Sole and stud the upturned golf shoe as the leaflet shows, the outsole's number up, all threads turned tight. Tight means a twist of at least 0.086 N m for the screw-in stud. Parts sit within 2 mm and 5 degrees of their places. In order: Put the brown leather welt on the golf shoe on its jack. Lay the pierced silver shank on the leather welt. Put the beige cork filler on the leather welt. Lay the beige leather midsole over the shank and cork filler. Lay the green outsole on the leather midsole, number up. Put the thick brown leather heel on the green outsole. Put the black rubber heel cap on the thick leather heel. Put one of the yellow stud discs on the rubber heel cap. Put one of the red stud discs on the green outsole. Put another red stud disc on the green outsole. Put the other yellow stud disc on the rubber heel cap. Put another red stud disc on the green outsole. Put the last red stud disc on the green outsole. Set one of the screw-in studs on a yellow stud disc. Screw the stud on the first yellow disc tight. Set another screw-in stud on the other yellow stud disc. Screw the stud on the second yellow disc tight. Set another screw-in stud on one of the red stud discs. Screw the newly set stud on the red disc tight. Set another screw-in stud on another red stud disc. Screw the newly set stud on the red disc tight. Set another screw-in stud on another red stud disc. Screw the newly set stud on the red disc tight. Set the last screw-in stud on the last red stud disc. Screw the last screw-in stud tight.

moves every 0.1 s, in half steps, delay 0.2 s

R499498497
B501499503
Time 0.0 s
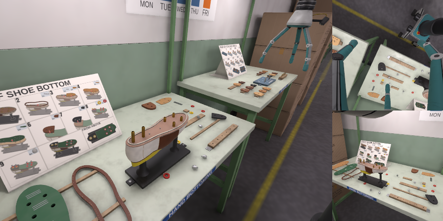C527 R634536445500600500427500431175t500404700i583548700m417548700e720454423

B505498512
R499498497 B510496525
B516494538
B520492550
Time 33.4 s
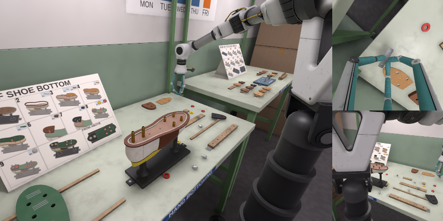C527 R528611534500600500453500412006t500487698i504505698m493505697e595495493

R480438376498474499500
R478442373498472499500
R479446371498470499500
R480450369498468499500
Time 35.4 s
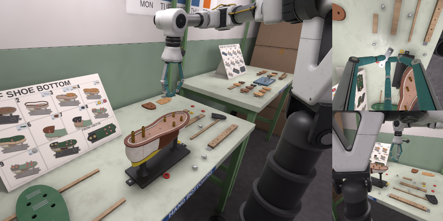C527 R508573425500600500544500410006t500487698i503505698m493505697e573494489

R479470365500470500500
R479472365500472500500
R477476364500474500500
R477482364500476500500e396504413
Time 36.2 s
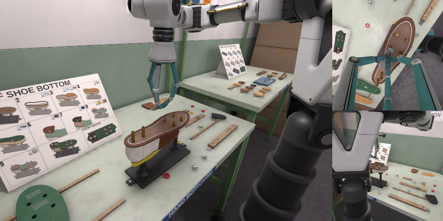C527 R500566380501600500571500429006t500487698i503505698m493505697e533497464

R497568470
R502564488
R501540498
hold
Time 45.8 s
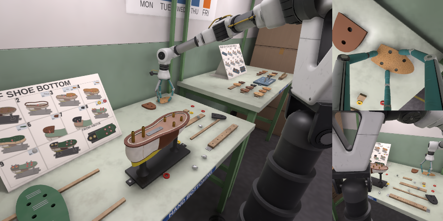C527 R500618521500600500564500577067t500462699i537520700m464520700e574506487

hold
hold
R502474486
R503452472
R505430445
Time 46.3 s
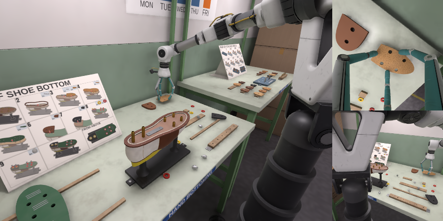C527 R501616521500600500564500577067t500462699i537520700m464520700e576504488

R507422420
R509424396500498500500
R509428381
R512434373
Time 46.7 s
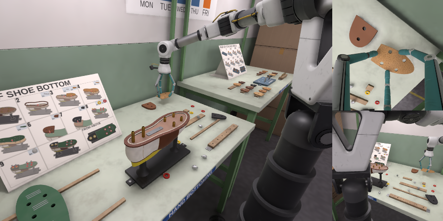C527 R501605512500600500564500577067t500463699i537520700m464520700e583497491

R511438371
R511444369
R509446368e499484502
R510450366499500497500
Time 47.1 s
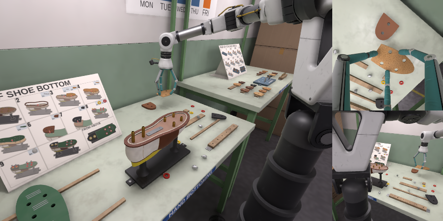C527 R503594491500600501563500578067t500463699i537520700m464520700e588493493

R510452366
R510454365
R510454366
R510456365499498497500
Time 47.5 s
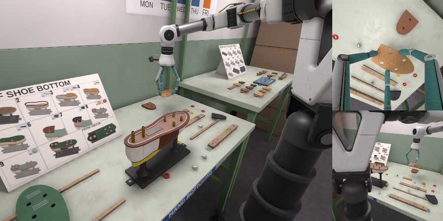C527 R504587471500600501563499578067t500463699i537520700m464520700e587491493

R509456364
R509460364
R510460365
R511462363e431502480
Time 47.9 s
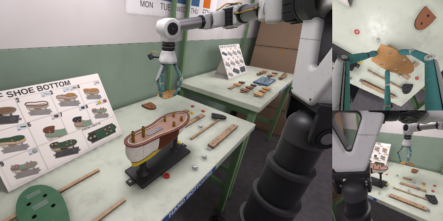C527 R505579446501600501562499578067t500463699i537520700m464520700e578492491

R511464363499500497500
R511466363
R512470361
R512474361498498499500
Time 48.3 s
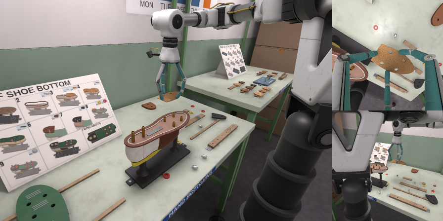C527 R507573426501600500562499578067t500463699i537520700m464520700e568493488

R512480361
R510494366
R509510377
R508528410
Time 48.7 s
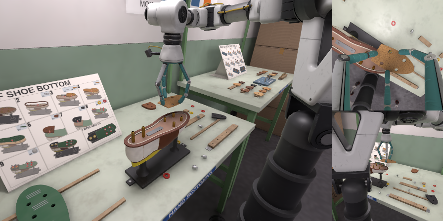C527 R509569399502600500562499579067t500463699i537520700m464520700e546496476

R506538443e468520469
R504530474
R503516490
hold
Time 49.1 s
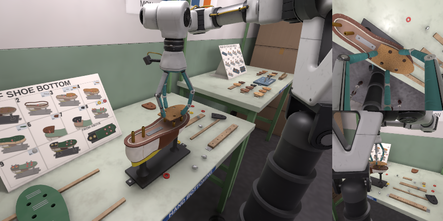C527 R510573385502600500562499579067t500463699i537520700m464520700e538500468

hold
hold
hold
hold
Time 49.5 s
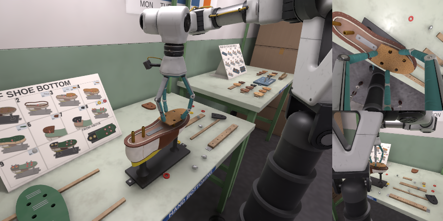C527 R510575384502600499562499579067t500463699i537520700m464520700e538500468

R503500499
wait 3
R501504496501500498500
R501508496
R503512499
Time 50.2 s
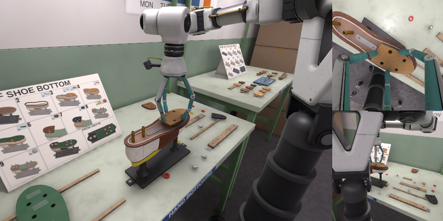C527 R510575384502600499562499579067t500463699i537520700m464520700e538500468

R503510499
R503508499
hold
hold
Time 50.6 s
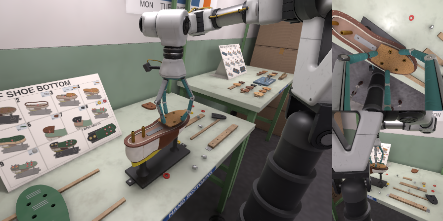C527 R510577384503600500562499579067t500463699i537520700m464520700e538501468

hold
hold
R503502497
R503508497
R503512497
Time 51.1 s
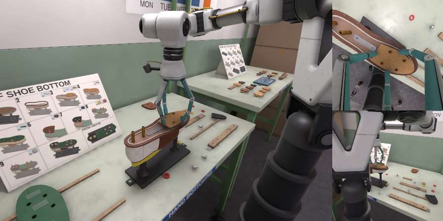C527 R510578384503600500562499579067t500463699i537520700m464520700e538501468

R501512498
R501508498t500501500i494498499m505498499
Rt500495500i499501500m499501499
Rt500490500i504504500m495504499
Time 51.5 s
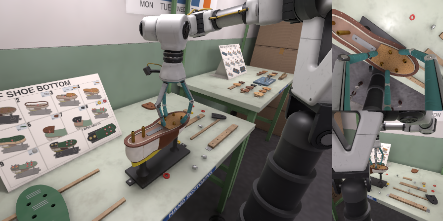C527 R510580384503600500562499579067t500463699i537520699m464520700e538502468

R503500497501502498500i505504500m494505500
Ri506505500
Ri505504500m498501500
R501500498500500500500i504504501
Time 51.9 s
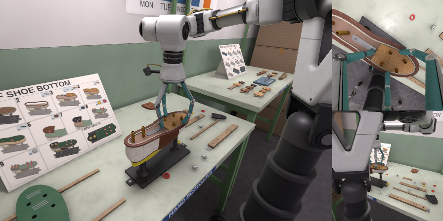C527 R510580384503600500562498578080t500453699i539522699m459524700e537503467

hold
Ri504503501
Ri505503501
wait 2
R502482501i506503501
R502460501t500497500i508504501m498501500
R500436500t500492500i512506500m493504500
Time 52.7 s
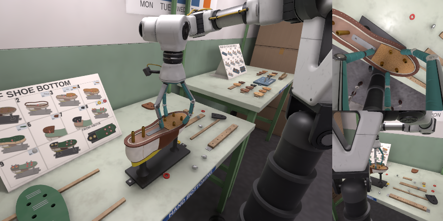C527 R510580384503600500562498578081t500453699i540524699m459524699e537503467

R501424496t500487500i509505499m489507500
R502428494t500484500i510506499m486508500
R503440497t500483500i511506500m485509500
R503462497t500487500i510505500m489506500
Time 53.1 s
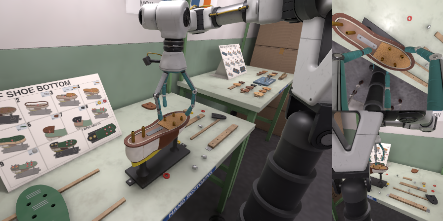C527 R510569384503600500562498578109t500439699i554531699m448530699e537498468

R503480499t500493500i506503500
hold
hold
hold
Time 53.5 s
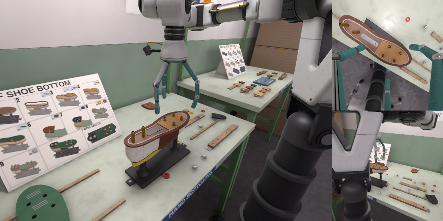C527 R510564385503600500562498578132t500427700i563536700m437536700e536496468

B501502500
B505508500
B510518500
B516528500
B521537500
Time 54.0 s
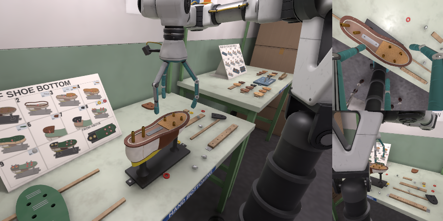C527 R509564384503600499562498578133t500427700i563536700m437536699e535496467

B526545499
B529551499
B532555499
B534558500
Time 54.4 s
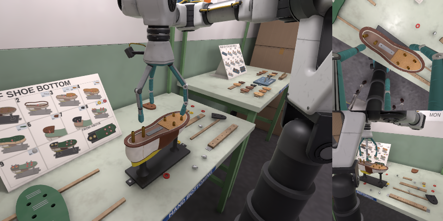C527 R497564368503600500562498578133t500427700i563536700m437536699e524496452

B536560500
B536561500
B535560499
B533557499
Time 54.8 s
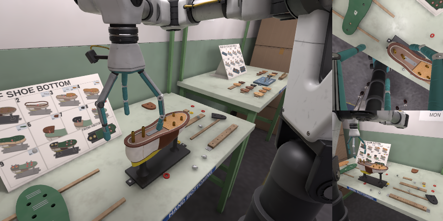C527 R480564345503600500562498578133t500427700i563536700m437536699e508496431

B530552500
B527546500
B523540500
B518532500
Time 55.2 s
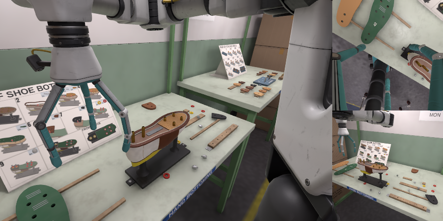C527 R462564322503600500562498578133t500427700i563536700m437536699e489496406

B512522500
B507512500
hold
hold
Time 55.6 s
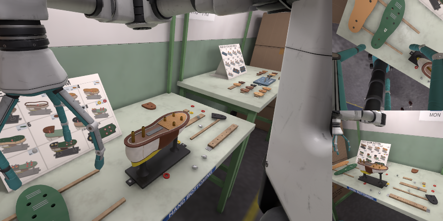C527 R455564312504600500563498578133t500427700i563536700m437536699e483496397

hold
hold
hold
hold
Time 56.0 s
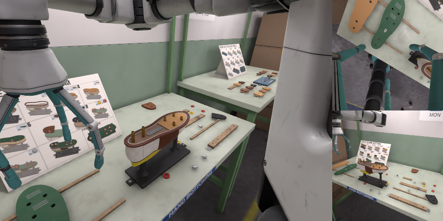C527 R456564314503600500563498578133t500427700i563536700m437536699e483496397

hold
hold
hold
hold
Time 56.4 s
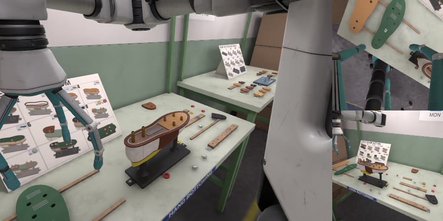C527 R456564313503600500562498578133t500427700i563536700m437536699e482496396

R485512493
R464526486
R440546478500502500500
R423558473501504503500
R409566468501506503500
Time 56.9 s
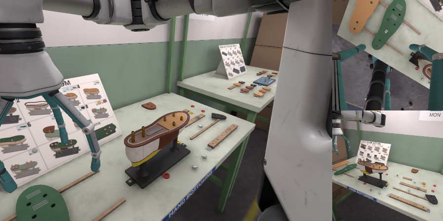C527 R452567312504600500563498578133t500427700i563536700m437536699e480498394

R404572466501508504500
R401574468501508504500
R401576468501508504500
R401576468501508504500
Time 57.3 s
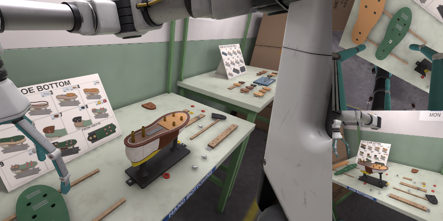C527 R436579307503600500565498576133t500427700i563536700m437536699e473503385

R402578466499508504500
R403580468499508504500
R407582470501508504500
R414582472500508506500
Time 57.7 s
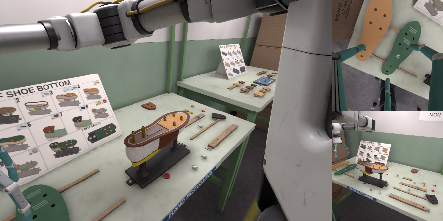C527 R421590303503600500568498573133t500427700i563536700m437536699e468508376

R426582474
R445572482
R466558487
R484536493
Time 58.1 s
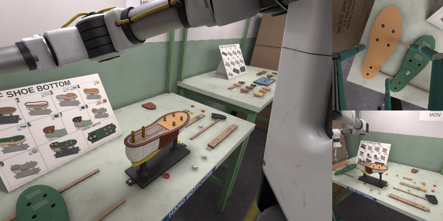C527 R406605298501600500572499570133t500427700i563536700m437536699e463514363

R495516496
hold
hold
hold
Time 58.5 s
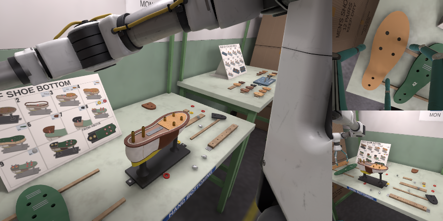C527 R401613296500600500572500570133t500427700i563536700m437536699e463518357

R499508504500498500500t500499500i501501500m499501500
R497518510500494500500
R495526515500490500500
R493528515500488500500
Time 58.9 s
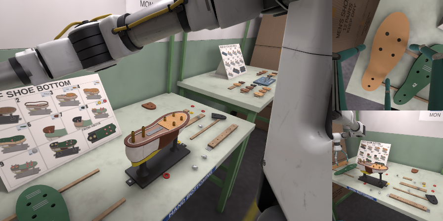C527 R401614297500600500571500570134t500426700i564537700m437537700e463518357

R494528511
R499526504
R503518499
hold
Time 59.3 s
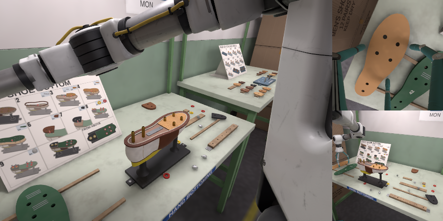C527 R400620300501600500567500574134t500426700i564537700m437537700e463520356

hold
Rt500503500i498499500m502499500
Rt500508500i493496500m507496500
Rt500512500i490494500m510494500
Rt500512500i490494500m510494500
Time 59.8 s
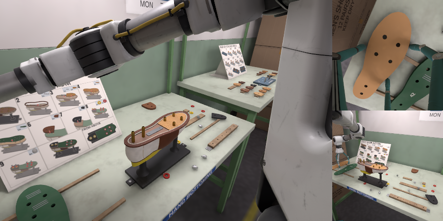C527 R400621300500600500567500574134t500427700i564537700m437537700e464521356

Rt500501500i498499500m502498500
Rt500505501i493494501m507495501
Rt500510501i488490501m512491501
Ri488491501
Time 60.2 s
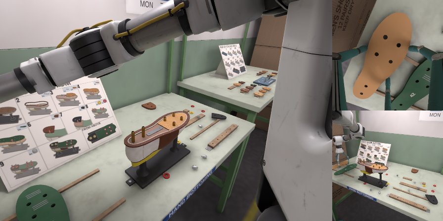C527 R400621300500600500567500574121t500433699i558535699m443534699e464521356

R501496498t500512500m509493500
R501490498t500511500i490491500
R501480498i491491500m508493500
R503470499
R503464499
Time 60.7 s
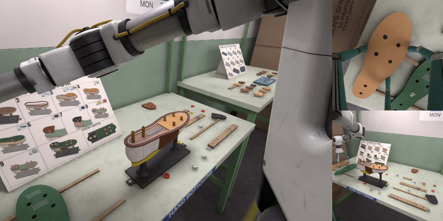C527 R400620300500600500567500574118t500433699i556534700m445533700e463521356

R503472499i492489501m507492501
hold
hold
hold
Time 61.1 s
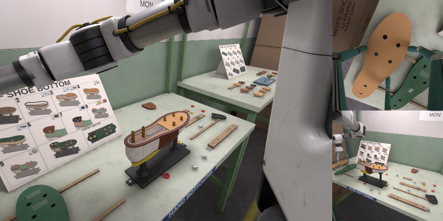C527 R400616300500600500567500574118t500432699i556533700m445532700e463519358

R501482498
R501470498i492490500m506492500
R501460498
R503464499
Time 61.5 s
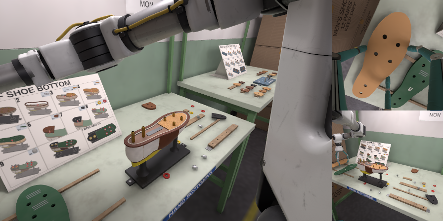C527 R400614300500600500567500574118t500432699i556533700m446532700e463518358

R505474497
Ri493489500m505492500
hold
hold
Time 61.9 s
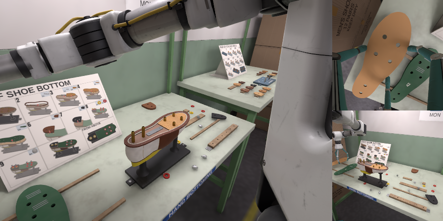C527 R400609300500600500567500574118t500432699i556533700m445532700e463516359

hold
B497494500
B491483500
B484469500
Ri493490500m504492500 B479458500
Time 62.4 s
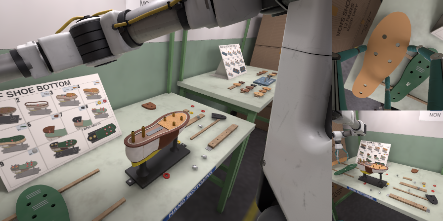C527 R400609300500600500567499574118t500431699i557532700m445531700e464515362

B474449500
R503498511 B472445500
B470443500
B471445500
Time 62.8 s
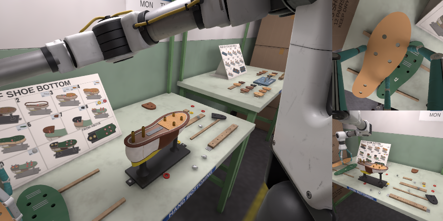C527 R410609314500600501567499574118t500431699i556532700m445531700e474515376

B473449500
B478457500
B482467500
B488479500
